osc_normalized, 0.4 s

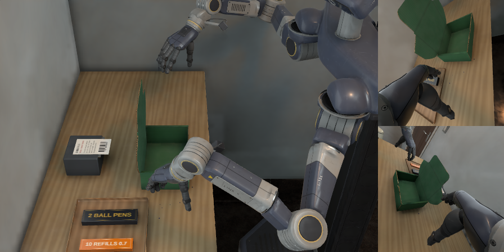R 501 -231 1019, 18 13 -97, 68 70 22, 96, tips 15 -12 123, 21 106 124, 4 106 125, -13 107 122, -28 104 102. L 510 266 906, -3 9 -100, -65 75 9, 96, tips 15 12 123, 21 -106 124, 4 -106 125, -13 -107 122, -28 -104 102. Base. Camera 478 1131 1830, -1 -79 -62, -100 1 0

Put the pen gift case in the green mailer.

[0.000, 0.000, 0.000, 0.000, 0.000, 0.000, -1.00, 0.000, 0.000, 0.000, 0.000, 0.000, 0.000, 0.000, 0.000, 0.000, 0.000, 0.000, 0.000, 0.000, 0.000, 0.000, 0.332, -0.072, -0.152, -0.009, -0.072, -0.563, -1.00, 0.000, 0.000, 0.000, 0.000, 0.000, 0.000, 0.000, 0.000, 0.000, 0.000, 0.000, 0.000, 0.000, 0.000, 0.000, 0.000, 0.000, 0.000]
